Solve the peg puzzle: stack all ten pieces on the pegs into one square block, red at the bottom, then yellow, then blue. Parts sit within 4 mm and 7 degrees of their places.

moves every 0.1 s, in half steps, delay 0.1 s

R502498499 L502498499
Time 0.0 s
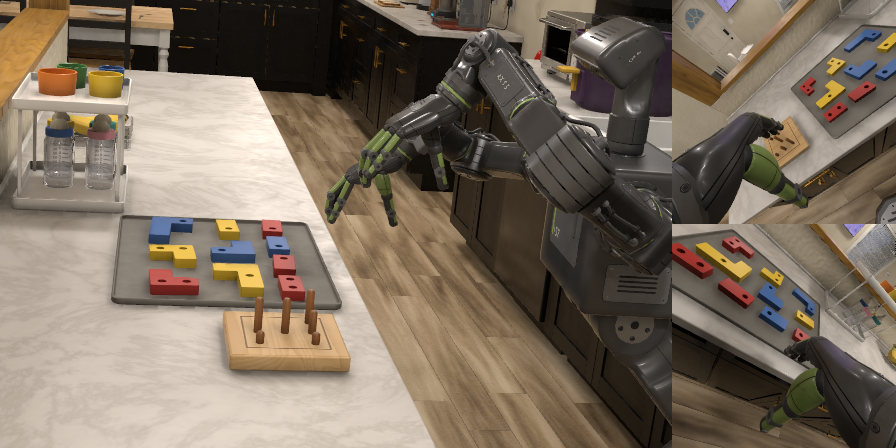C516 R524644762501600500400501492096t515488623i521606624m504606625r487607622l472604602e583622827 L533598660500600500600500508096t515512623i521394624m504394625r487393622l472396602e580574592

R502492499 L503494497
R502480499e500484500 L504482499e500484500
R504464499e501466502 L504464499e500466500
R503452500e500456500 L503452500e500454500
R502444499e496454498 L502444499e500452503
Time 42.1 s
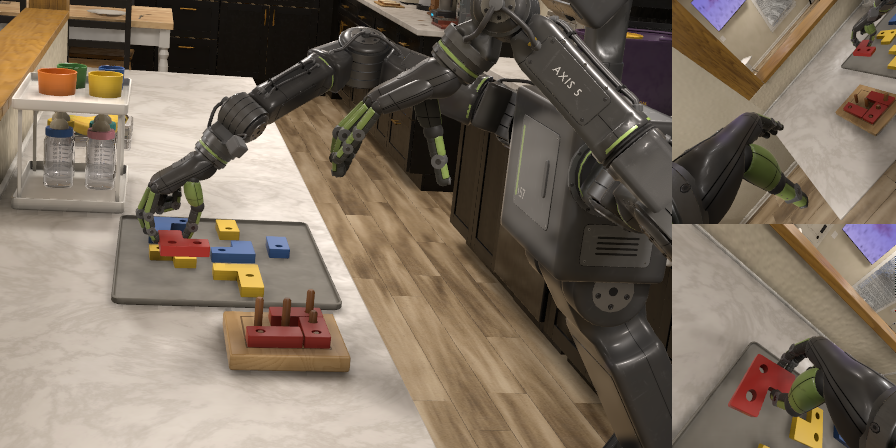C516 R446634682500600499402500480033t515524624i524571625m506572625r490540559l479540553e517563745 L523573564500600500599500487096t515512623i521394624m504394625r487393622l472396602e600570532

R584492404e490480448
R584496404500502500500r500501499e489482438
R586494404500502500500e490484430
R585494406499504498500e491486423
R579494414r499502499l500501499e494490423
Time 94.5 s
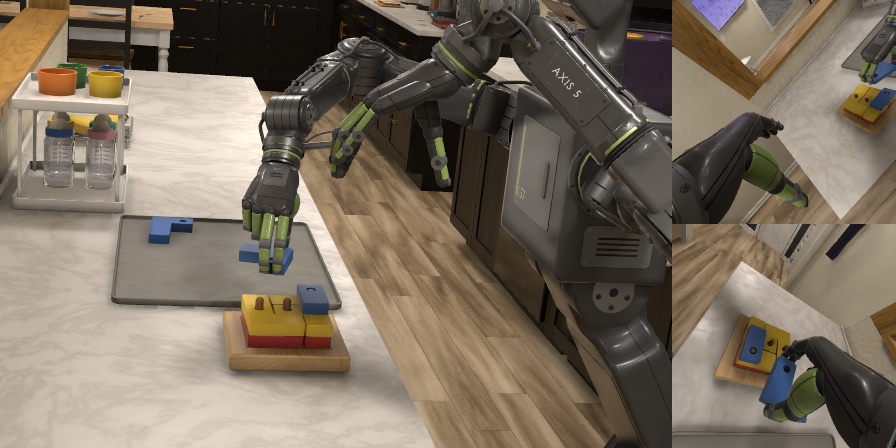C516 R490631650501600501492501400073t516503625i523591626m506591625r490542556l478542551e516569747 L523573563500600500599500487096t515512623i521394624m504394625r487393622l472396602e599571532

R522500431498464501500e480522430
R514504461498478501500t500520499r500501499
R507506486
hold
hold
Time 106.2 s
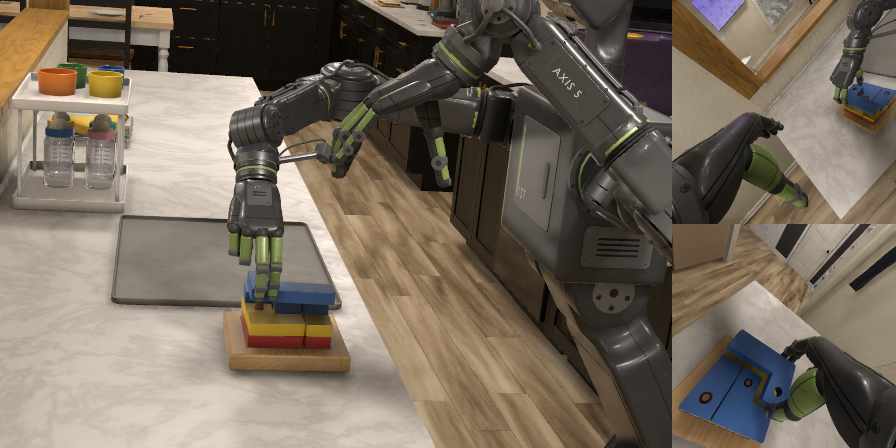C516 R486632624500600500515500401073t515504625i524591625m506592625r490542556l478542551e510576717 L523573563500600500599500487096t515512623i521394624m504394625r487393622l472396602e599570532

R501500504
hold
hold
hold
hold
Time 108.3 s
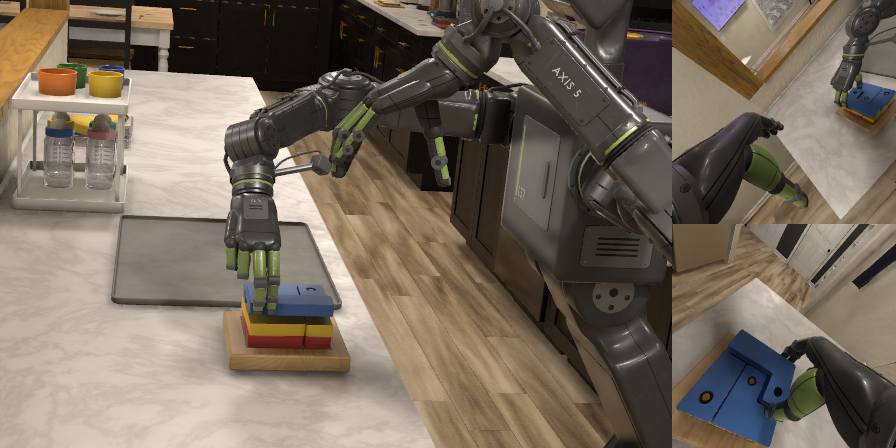C516 R485636625503600501515500401073t515504625i524591625m506592625r490542556l478542551e510580716 L523573563500600500599500487096t515512623i521394624m504394625r487393622l472396602e599570532

Rt500511500i500494500m500494500
Rt500501500i500499500m500499500
Rt500498500i500502500m500502500
Rt500497500i500504500m500504500
hold
R503498503r500500501l500500501
Rt500499500r500500503l500498504
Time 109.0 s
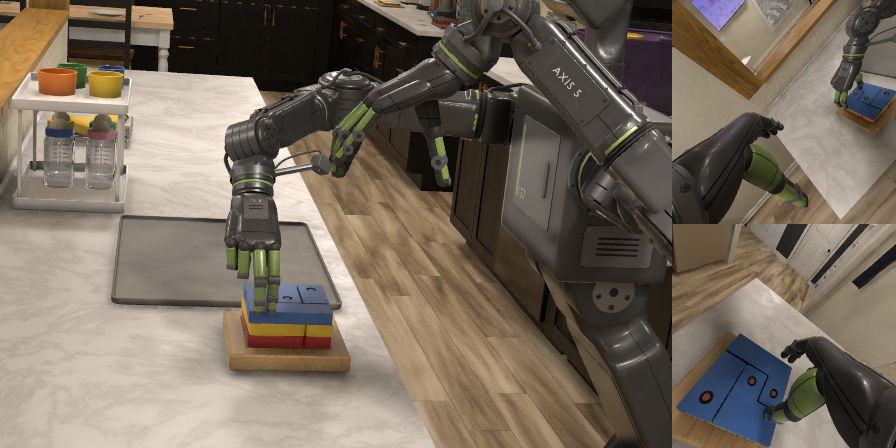C516 R485636625503600501515500401080t515500625i524595625m507595625r490542556l478542551e510580716 L523573563500600500599500487096t515512623i521394624m504394625r487393622l472396602e599570532

Rt500499500r500499503l500499503
R503490503t500499500r500498507l501498505
R503478503t500499500l500500503
R502458509500502500500t500496500i499504500m500503500r500500504l500500503
R503438519500508500500r500500502
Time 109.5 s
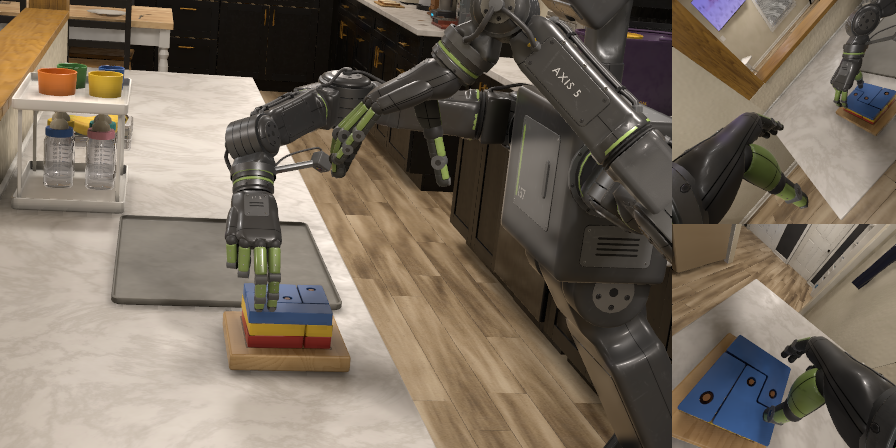C516 R486634625503600501515500401082t515498624i524595625m507595625r490540563l478540556e510579716 L523573563500600500599500487096t515512623i521394624m504394625r487393622l472396602e599570532

R502440546501520502500r500500502l501500501e508450552
R501458584501536502500l501500501e515444590
R502474612500546503500e524452614
R503480619498550501500l500499501e537452616
R504484618498550501500
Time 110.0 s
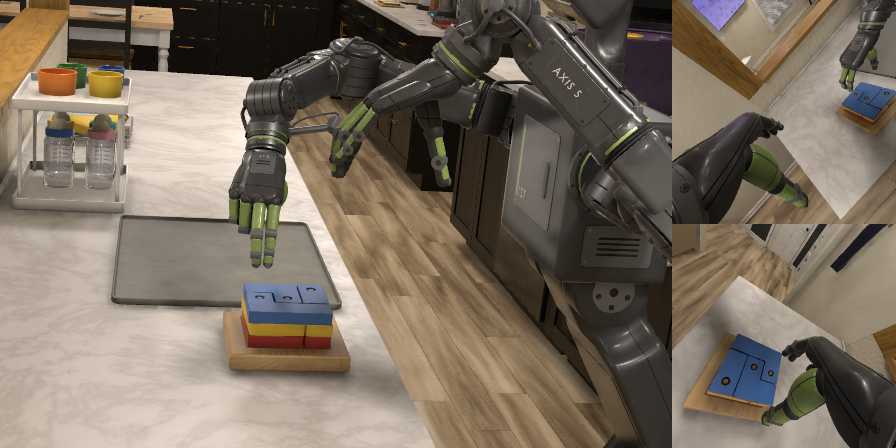C516 R485623640501600501491501400089t515494624i523599625m507598625r490540566l479540558e513567735 L523573563500600500599500487096t515512623i521394624m504394625r487393622l472396602e599570532

R504482615500552500500
R504484605500548500500
R502484594500542500500l501500501e550478570
R502488575500534500500
R502492551500522500500
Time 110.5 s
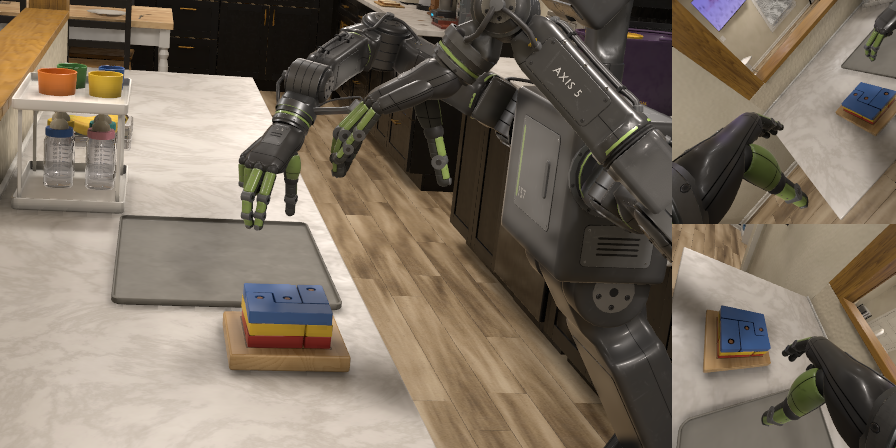C516 R485619669500600499449500414090t515494624i523599625m507598625r490540566l479539559e526558760 L523573563500600500599500487096t515512623i521394624m504394625r487393622l472396602e599571532

R502496530502512499500
R500496513
R501498504501502502500
hold
R504498502500500500500
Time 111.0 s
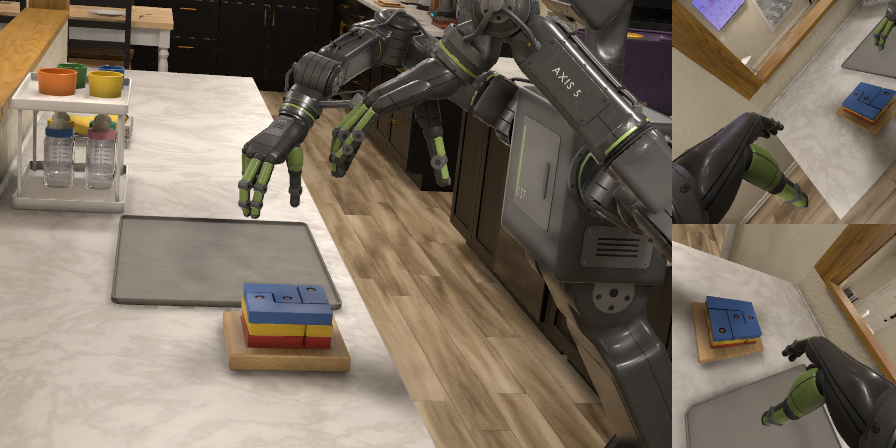C516 R485618677500600500439500421090t515494624i523599625m507598625r490540566l479539560e530557765 L523573563500600500599500487096t515512623i521394624m504394625r487393622l472396602e599571532

hold
R501498502
hold
hold
hold
hold
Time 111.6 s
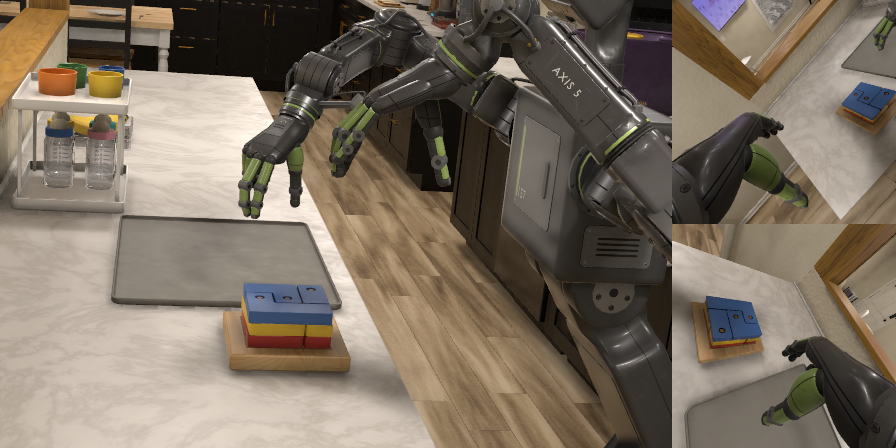C516 R485618677500600500439500421090t515494624i523599625m507598625r490540566l479539560e530557765 L523573563500600500599500487096t515512623i521394624m504394625r487393622l472396602e599571532

hold
hold
hold
hold
hold
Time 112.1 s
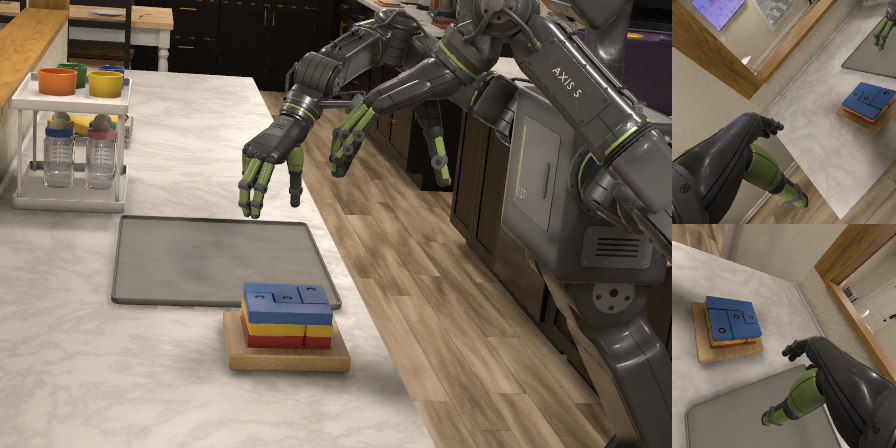C516 R485618677500600500439500421090t515494624i523599625m507598625r490540566l479539560e530557765 L523573563500600500599500487096t515512623i521394624m504394625r487393622l472396602e599571532

done
